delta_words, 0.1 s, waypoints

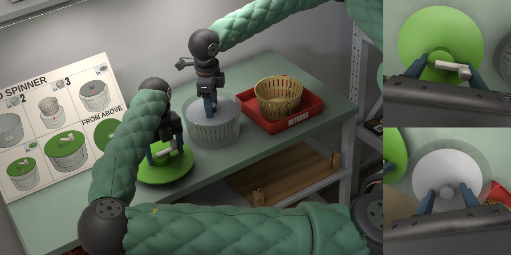R -53 1002 1435, 0 100 -1, 21 1 98, 57. L -193 1056 1300, 0 100 0, 89 0 47, 84. Camera 1963, -7 60 80, 99 11 0

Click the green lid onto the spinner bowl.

R right 5 up 27 away 2 tipaway 0 L left 1 up 30 away 1 tipaway 0 close 10
